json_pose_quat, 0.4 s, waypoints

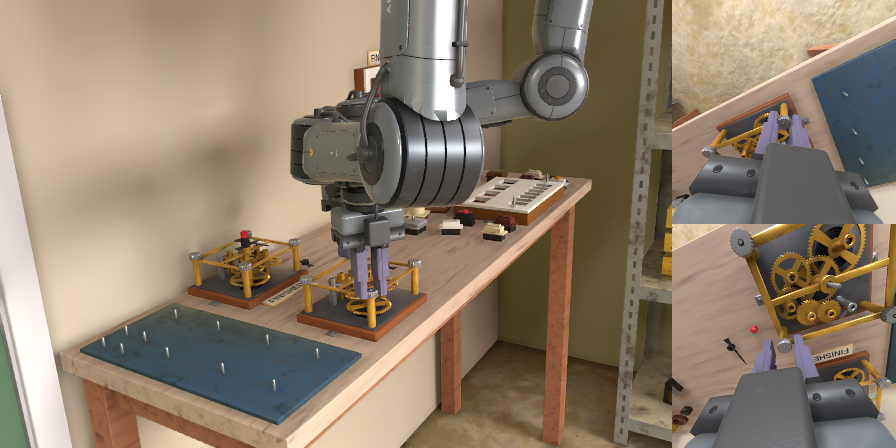R 349 -67 72, 0 0 -100, 14 99 0, 28. L 231 69 73, 0 0 -100, 59 81 0, 19. Base. Camera -260 836 455, 55 -78 -30, -82 -56 -6
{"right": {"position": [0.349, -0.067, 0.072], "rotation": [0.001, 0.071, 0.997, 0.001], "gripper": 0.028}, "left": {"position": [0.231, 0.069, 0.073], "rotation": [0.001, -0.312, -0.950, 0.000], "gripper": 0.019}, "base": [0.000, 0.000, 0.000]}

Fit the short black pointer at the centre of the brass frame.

{"right": {"position": [0.351, -0.068, 0.077], "rotation": [0.000, 0.061, 0.998, 0.001]}, "left": {"rotation": [0.000, -0.317, -0.949, 0.000], "gripper": 0.000}}
